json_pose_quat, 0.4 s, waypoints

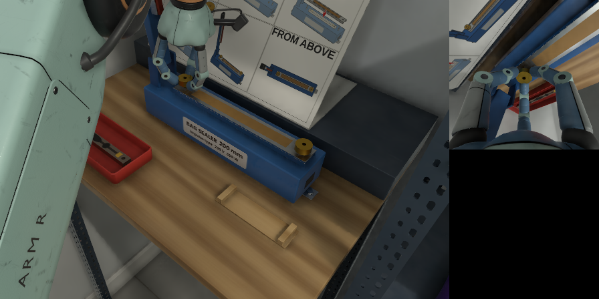R 623 86 102, 3 8 -100, -99 10 -2, 22, tips 0 -19 145, 17 10 146, -16 9 146. Base. Camera 48 -141 517, 70 17 -70, 28 -96 4
{"arm": {"position": [0.623, 0.086, 0.102], "rotation": [0.037, -0.669, 0.742, 0.018], "gripper": 0.022, "thumb": [0.000, -0.019, 0.145], "index": [0.017, 0.010, 0.146], "middle": [-0.016, 0.009, 0.146]}, "base": [0.000, 0.000, 0.000]}

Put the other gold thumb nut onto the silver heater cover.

{"arm": {"position": [0.623, 0.086, 0.101], "rotation": [0.034, -0.497, 0.867, 0.024], "gripper": 0.007, "thumb": [0.000, -0.010, 0.141], "index": [0.005, 0.003, 0.140], "middle": [-0.005, 0.003, 0.140]}}
